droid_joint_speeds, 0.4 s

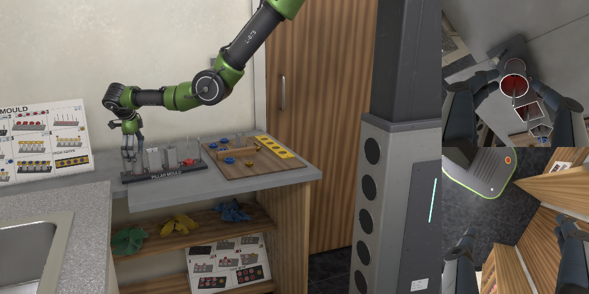R joints -37 -42 129 -4 -109 -2, 179 -158 904, 26 16 -95, 72 62 30, 126, tips 0 -75 146, 12 74 147, -12 74 147. L joints 60 35 55 39 -86 96, 434 704 950, -2 -1 -100, 92 -39 -2, 52, tips 0 35 145, 12 -34 147, -12 -35 147. Torso joints 757. Base. Camera -814 583 1384, 93 -14 -33, -17 -98 -6

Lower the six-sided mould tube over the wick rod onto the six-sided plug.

[0.00, 0.00, 0.00, 0.00, 0.00, 0.00, 0.00, 0.000, 0.000, 0.000, 0.000, 0.000, 0.000, 0.000, 0.000, 0.000, 0.00, -0.01, 0.08, 0.00, -0.05, 0.05, 0.53, 0.000, 0.000, 0.000, 0.000, 0.000, 0.000, 0.000, 0.000, 0.000, 0.000, 0.000, 0.000, 0.000]
